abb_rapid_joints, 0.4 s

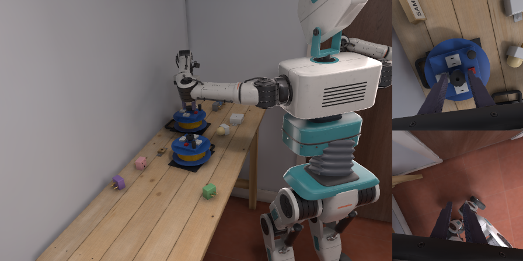R joints 79 64 -61 131 -81 108 127, 329 -259 159, 0 0 -100, -87 -50 0, 25. L joints 83 54 -71 70 81 -101 150, 537 426 124, 0 0 -100, -70 -71 0, 45. Torso joints 320. Base. Camera -960 733 794, 86 -19 -47, -25 -97 -7
T_ROB_R: MoveAbsJ [79.0,64.3,-61.0,130.9,-80.9,107.7,127.0], vmax, fine, tool0;
T_ROB_R: g_MoveTo 24.7;
T_ROB_L: MoveAbsJ [83.1,53.8,-70.9,69.9,81.5,-101.4,150.0], vmax, fine, tool0;
T_ROB_L: g_MoveTo 45.4;
Set_torso [320.1];
Set_base [0.0,0.0,0.0];

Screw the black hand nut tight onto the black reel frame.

T_ROB_L: MoveAbsJ [83.1,53.8,-70.9,69.9,81.4,-101.4,149.6], vmax, fine, tool0;
T_ROB_L: g_MoveTo 6.0;
